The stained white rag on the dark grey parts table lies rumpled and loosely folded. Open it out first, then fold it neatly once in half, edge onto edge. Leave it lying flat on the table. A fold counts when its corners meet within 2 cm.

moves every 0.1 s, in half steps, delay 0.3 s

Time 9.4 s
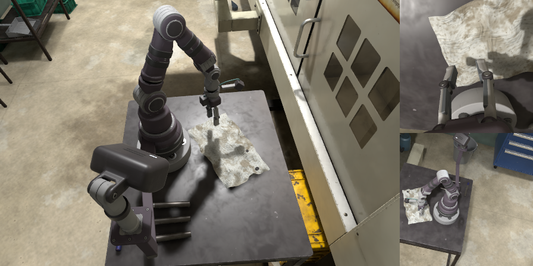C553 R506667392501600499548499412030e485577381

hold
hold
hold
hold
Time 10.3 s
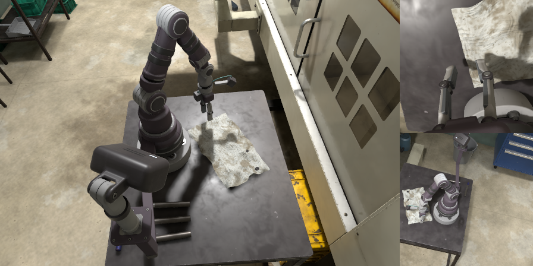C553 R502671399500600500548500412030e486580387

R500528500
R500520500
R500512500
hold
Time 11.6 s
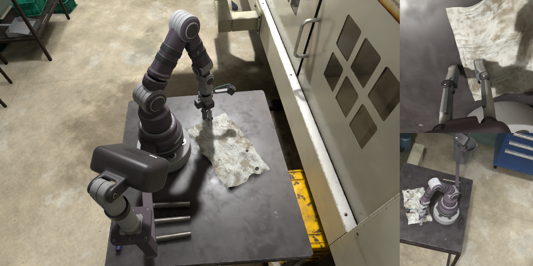C553 R502679399500600500548500412020e492586391

hold
hold
hold
R500486500
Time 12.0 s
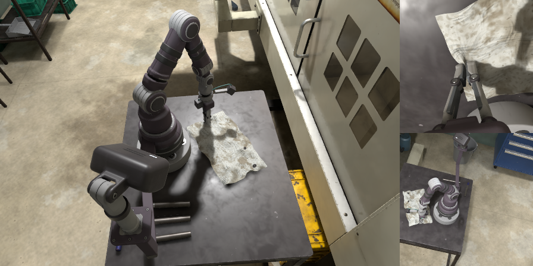C553 R502679399500600500548500412002e492586391

R501470498
R502446493
R507426486502500501500
R514408474507500502500
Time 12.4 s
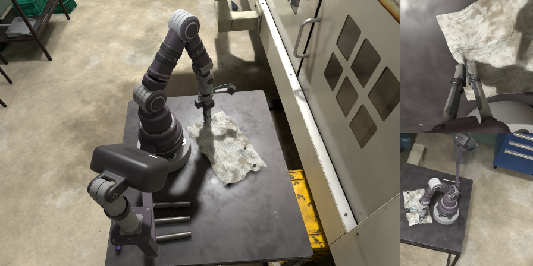C553 R502678399500600500548500412002e492585391

R522400457512500507500
R530400441517502508500
R537406427517502510500
R544422412519502510500
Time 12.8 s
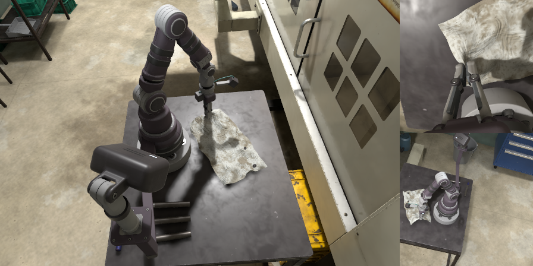C553 R503667396499600502548502412002e486579385

R551440402519500510500
R555460393519500510500
R558478386519500510500
R557504384519500510500
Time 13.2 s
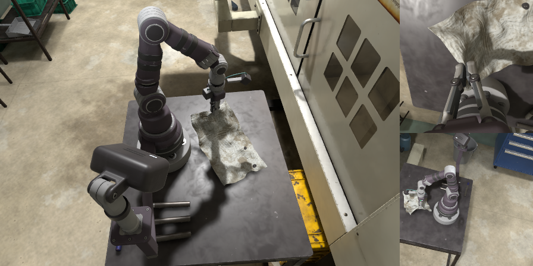C553 R509653385494599512546513412002e478574374

R556528387519500510500
R551552394519500510500
R547570401519502510500
R542584413519502510500
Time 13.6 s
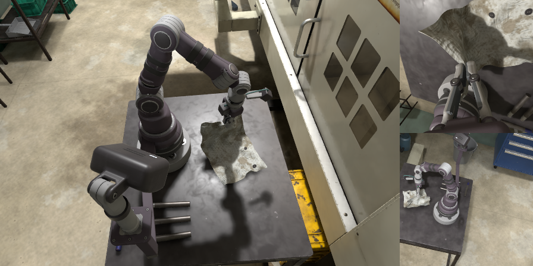C553 R518650369489597522545525414002e485576370

R538592422519502510500
R531594436514502507500
R525590452511502503500
R519576468
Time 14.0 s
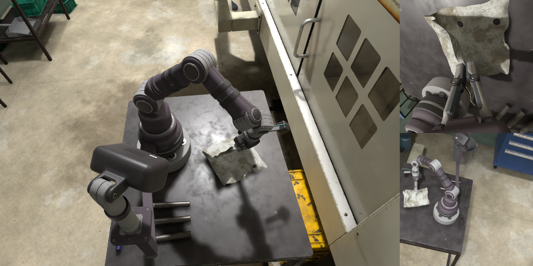C553 R525660354483593532543536417002e500588358

R513558480504502501528
R507536488
R505518495500500500500
R501508498
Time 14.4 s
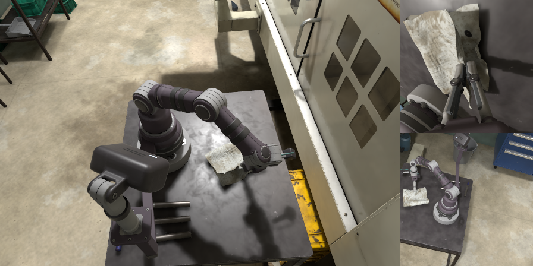C553 R529673346481591537542542420002e505604346

hold
hold
hold
hold
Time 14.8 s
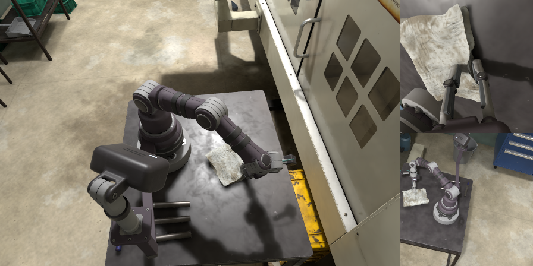C553 R530676345480591538542543420023e505609344

hold
hold
hold
hold
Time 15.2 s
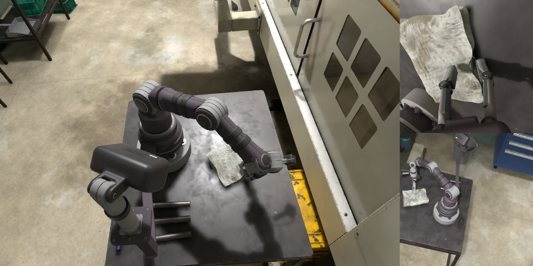C553 R530677345480591538542542420030e505609344

R503476489498500500500
R504454484494500500500
R490440501482498503500
R468440527468496504500
R450452548457496503500
R438466557453496502500
R434482558452496500500
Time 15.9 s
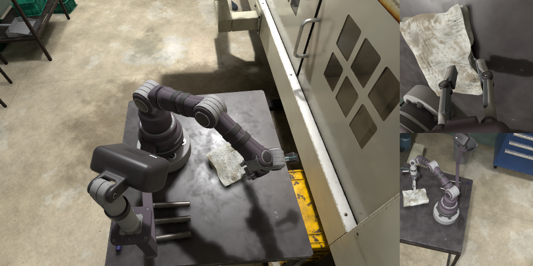C553 R530671344480592535542540418030e505606345

R432498557452496500500
R432522550455496501500e467476614
R439544542462496504500
R454558528474496503500
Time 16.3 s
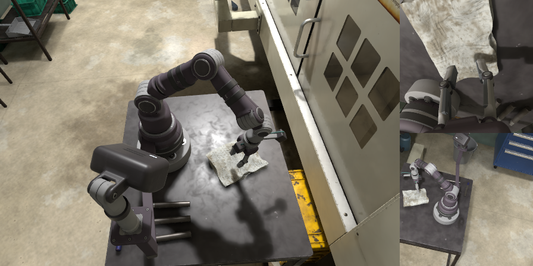C553 R522665352478597512543521412030e504590366

R470560518
R484550508
R493538504
R499524502
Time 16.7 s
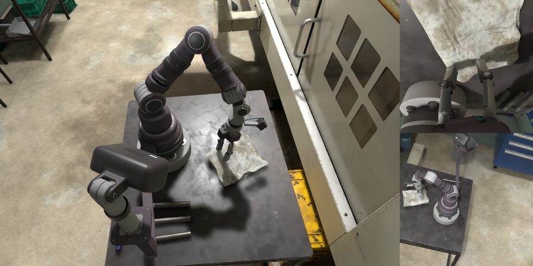C553 R513671359477597491545502411030e500588382

R500516500
hold
hold
hold
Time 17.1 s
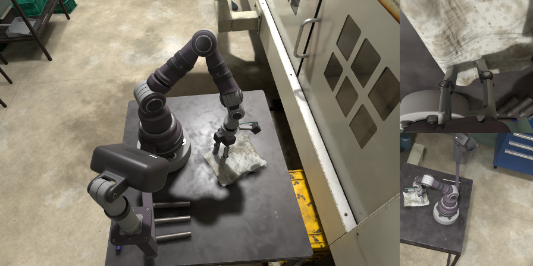C553 R511677360477597488546500411030e503592384

hold
R500478500
R500454500500500500508
R502424500
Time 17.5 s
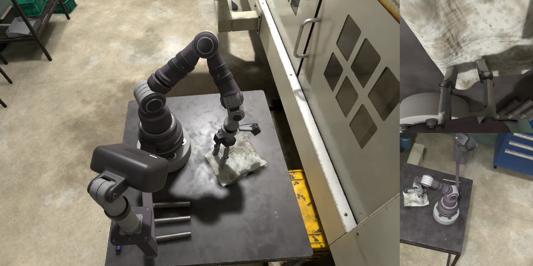C553 R511678360477597488546500411030e504593384

R504402499500500500528
R506390499
R508386498500500502530
R507396496
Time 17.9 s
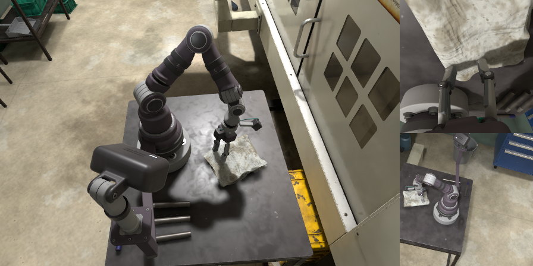C553 R511671360477597488546500411036e501589383

R507412496
R503442497
R502468500
hold
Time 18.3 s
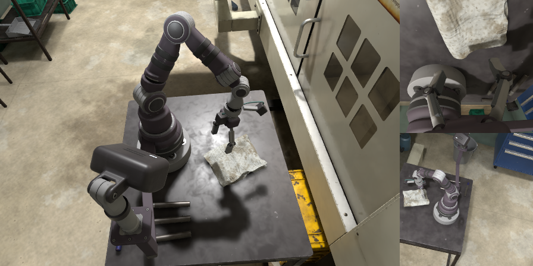C553 R512654359477597488546500411069e490580381

hold
R500498500
hold
hold
